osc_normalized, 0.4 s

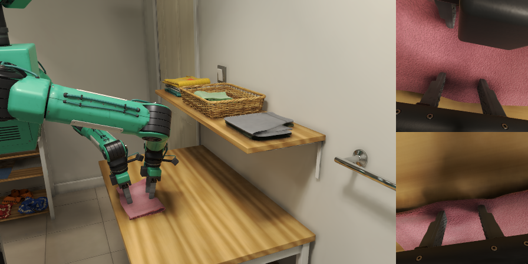R 495 70 21, -16 -1 -99, 0 -100 1, 51. L 405 70 20, 17 0 -99, 0 -100 1, 53. Base. Camera 228 -1192 679, 34 89 -30, 93 -37 -2

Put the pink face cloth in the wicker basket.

[0.004, 0.004, -0.003, 0.000, 0.000, 0.000, 0.05, 0.001, 0.004, -0.005, 0.000, 0.000, 0.000, 0.10, 0.000, 0.000, 0.000]
